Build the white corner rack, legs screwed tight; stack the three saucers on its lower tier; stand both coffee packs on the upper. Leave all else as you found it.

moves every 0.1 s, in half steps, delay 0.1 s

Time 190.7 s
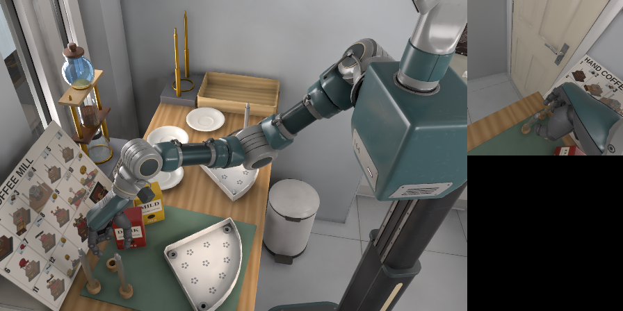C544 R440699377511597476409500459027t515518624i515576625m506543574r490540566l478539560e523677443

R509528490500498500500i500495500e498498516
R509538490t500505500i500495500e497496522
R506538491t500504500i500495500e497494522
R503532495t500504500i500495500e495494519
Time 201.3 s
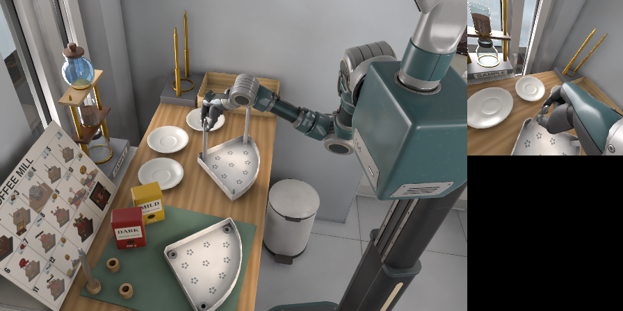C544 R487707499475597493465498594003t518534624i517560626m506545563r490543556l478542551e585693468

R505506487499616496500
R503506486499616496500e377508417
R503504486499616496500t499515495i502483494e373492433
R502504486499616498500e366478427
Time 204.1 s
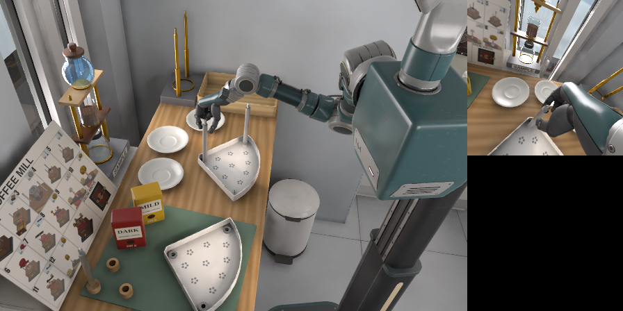C544 R487708498491597477408501539012t516527625i515566625m507543574r490540566l479539559e594682486

R491494504499390504500
R490494499500390502500
R492496498500390502500e405452548
R494496499500402502500e403464531
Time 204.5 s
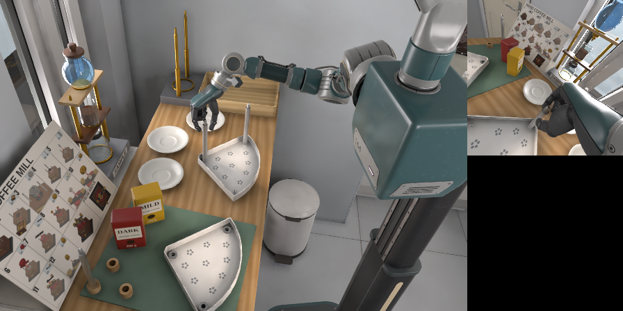C544 R487708498510597476407501464012t516527625i515566625m507543574r490540566l479539559e586668504

R497494497500422502500
R500494498500454502500
R502496499
hold
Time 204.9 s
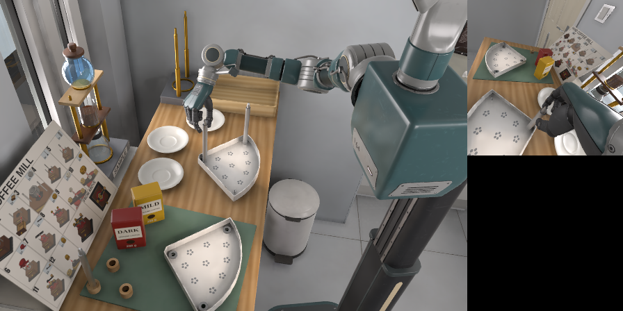C544 R486707498519597482433500426012t516527625i515566625m507543574r490540566l479539559e571662508

hold
hold
R505500497t499506499i500496500
R509498498
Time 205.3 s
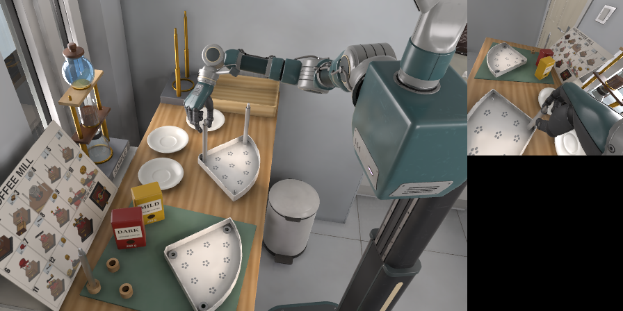C544 R487707499519597482432499426012t516527625i515566625m507543574r490540566l479539559e571662508

R509498498t500506500i500496500
Rt500504500i500496500
Rt500503500i499500500
Rt500504500
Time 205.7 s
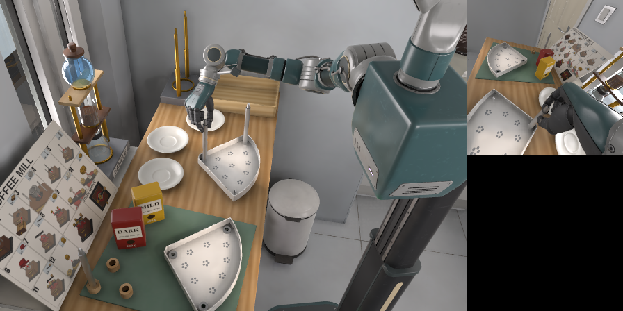C544 R487707499518597482432499426004t515534624i515562626m507544574r490540566l479539559e572662508

Rt501505498i501494498
Rt501510496i502487496m500500497r500500497l500501498
Rt501512495i502485495l501500497
R503498497500502500500t501512496m500500497r500500497
R502498499500520498500m500500497r500500497l501500498
R504498501500544498500t501513496i502487496m500500497r500500497l500500498
R506498501500576500500m500500497l500500498
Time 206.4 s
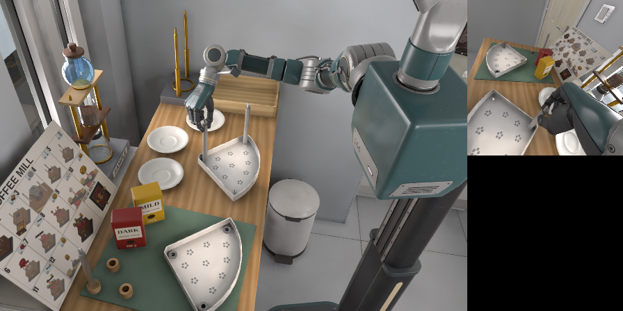C544 R487707498518596481426500433002t515535624i516560625m507544570r490540562l479539556e575664508

R507500504500600500500t502514496i502486496m500500497r500500497l500500498
R510500502500612500500t502514495i502486495m500500497l500501498e592540455
R508500502500614498500m500500497r500501497l500501498e575550441
R509502498500614498500e550562426
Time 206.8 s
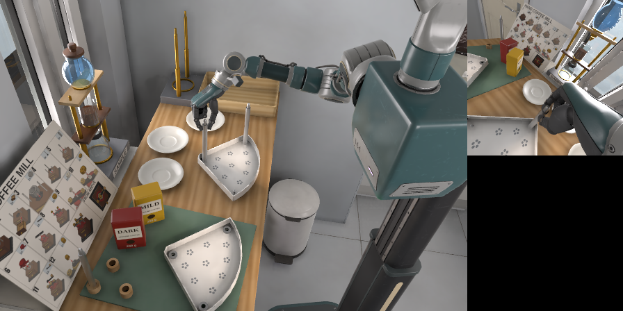C544 R487707498502596474400500494002t514536624i515561625m507544566r490540559l479540553e593671500

R509502498500614498500m500501497r500501498l500501498e521574408
R509502496500614498500
R508504494500614498500
R506504493500616498500t502513496r499501499l500501499
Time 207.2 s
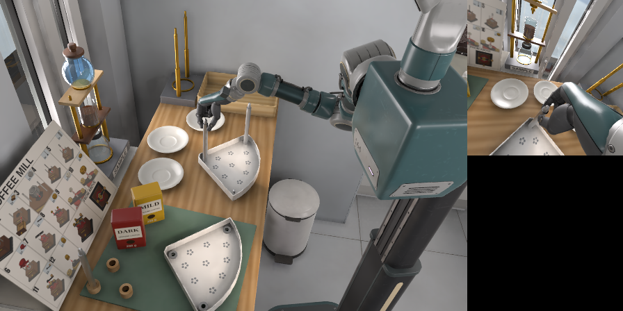C544 R488707499485596478419500559002t515536623i515561625m507545563r490541557l478541551e595683485

R506506493500616498500
R504506491499614496500
R505504489499614496500e384526413
R503504488499614496500e377508425
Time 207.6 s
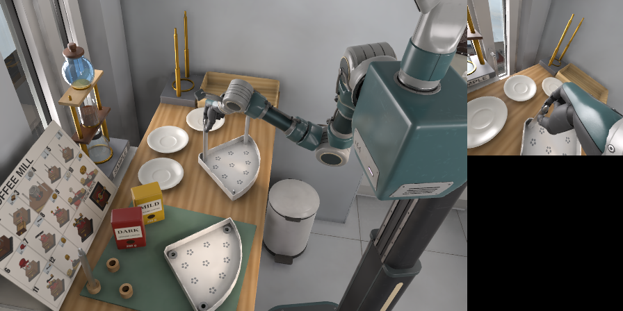C544 R488707499473596498495500600003t516535624i516561625m507545563r490542556l478542551e574696458

R503504488499614496500e375494433
R501504488499614496500e366478425
R501504490499612496500e355462397
R501504488499598496500e360446394
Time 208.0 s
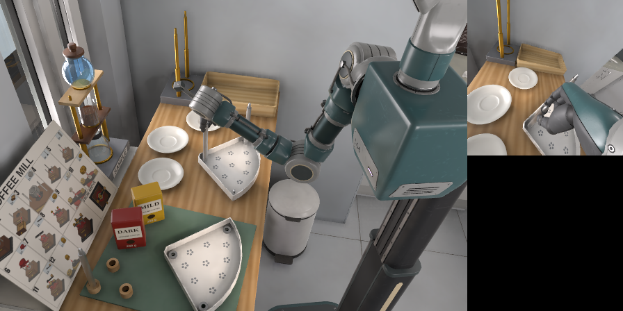C544 R488707499479596518568501573003t517535624i516560625m507545563r490542556l478542551e549693441

R502504486497578495500t498515495r500501500e383440417
R503504488497546495500e430458457
R504504493499518498500
hold
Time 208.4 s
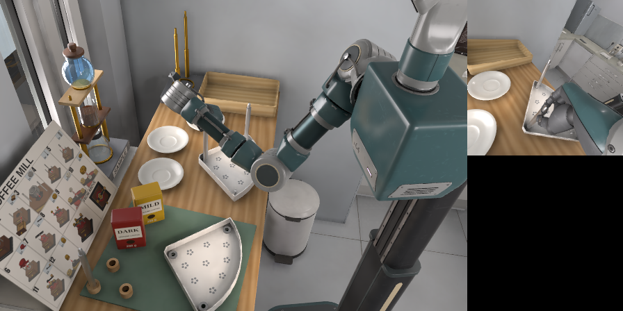C544 R488707498490596524593500536003t517534624i516560625m507545563r490542556l478542551e534685430

R503504497498500500500
R503504497
R503498497500500500500
R503498497
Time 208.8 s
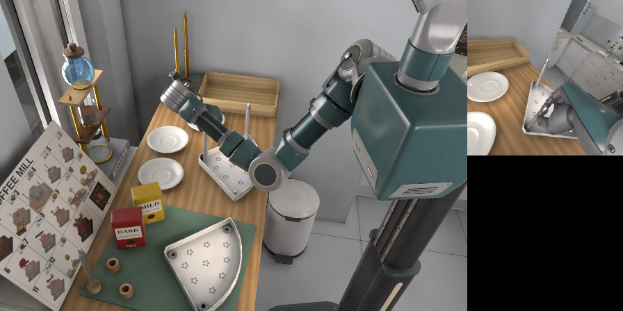C544 R488707498490596525594501534003t517534624i516559625m507545563r490543556l478542551e533685430

hold
hold
R502498499500500500500
hold
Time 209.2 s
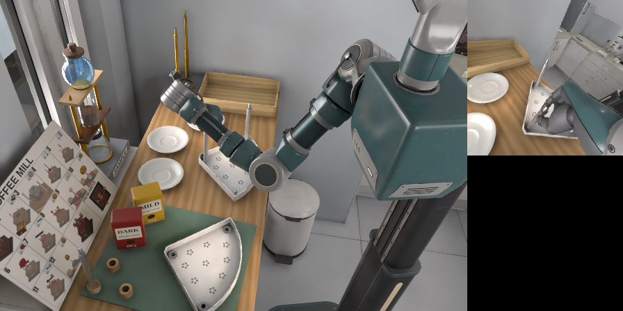C544 R488706498490596526594500534003t516534624i516560625m507545563r490543556l478542551e533685430

hold
hold
hold
R502498499500500500500
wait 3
R500504498498496500500t499509497i502492497
R500508498496490499500t500502500i500499500
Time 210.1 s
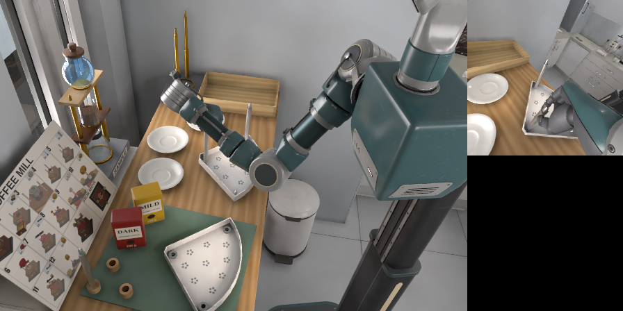C544 R488706498490596526594501534003t516534624i516560625m507545563r490543556l478542551e533685430

R502508499497470497500t500499500i500501500e533522523
R506504501498446500500t499499500i499502500e569542544
R509502504500418500500t500498500i500502500
R509498506500400502500t500498500i500502500e615548544
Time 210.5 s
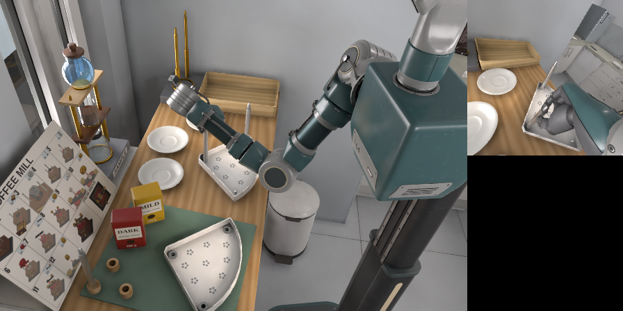C544 R488707498485597521582500557006t516532624i515562625m507545563r490543556l478542551e540689434

R507498504500390502500t500498499e624540556
R505498505500386502500e629528576
R502496507501386502500e636508615
R500496506501386502500e630488630
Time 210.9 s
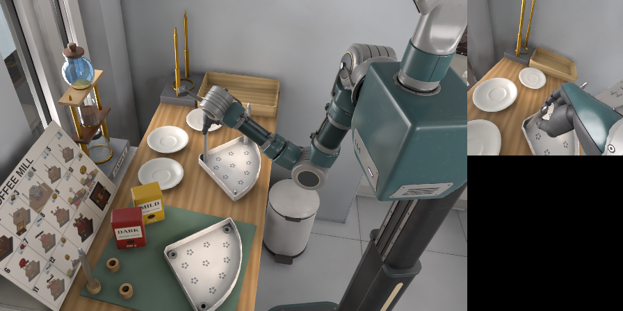C544 R488708499474597503512500599010t516529624i516563625m507545563r490543556l478542551e571697451

R499496506500386502500t500499500m500500502r500499501l500499501
R499496504500386502500e597458612
R497494503499386504500i500501500m500498503r500499502l501499503
R497494503499388504500m500498504l501499503
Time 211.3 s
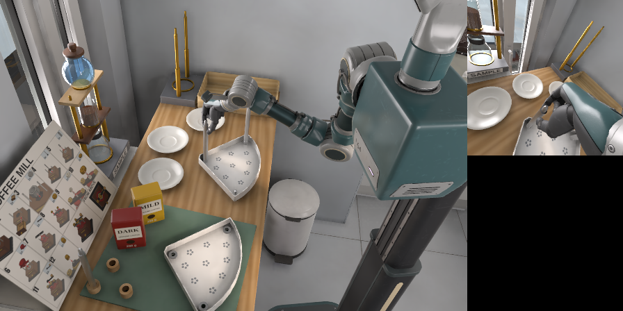C544 R488708499479597486446501584011t516529624i516564625m507545564r490542557l478541551e587693469

R495494505499388504500t499500500i499502500m500500503r500499506
R493494502499388504500m499500507r500499504l500499505
R493494502499388504500e480420602
R492494500499388504500t500499501r500500502l501499504
